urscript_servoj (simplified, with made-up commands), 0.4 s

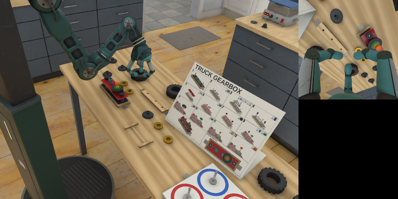R joints 19 14 121 -38 -110 -137, 397 -174 156, 0 0 -100, -12 99 0, 30, tips 0 -23 136, 20 12 136, -21 12 136. Torso joints 716. Base. Camera -377 -851 836, 61 48 -63, 65 -76 5
servoj([0.3284, 0.2434, 2.1128, -0.6620, -1.9252, -2.3966])
rq_move(203)
set_thumb([0.000, -0.023, 0.136])
set_index([0.020, 0.012, 0.136])
set_middle([-0.021, 0.012, 0.136])
set_torso([0.716])
set_base([0.000, 0.000, 0.0000])

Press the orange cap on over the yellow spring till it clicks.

servoj([0.3926, 0.3713, 1.9209, -0.6864, -1.9083, -2.3044])
rq_move(202)
set_thumb([0.000, -0.024, 0.136])
set_index([0.021, 0.012, 0.136])
set_base([0.000, 0.000, -0.0001])
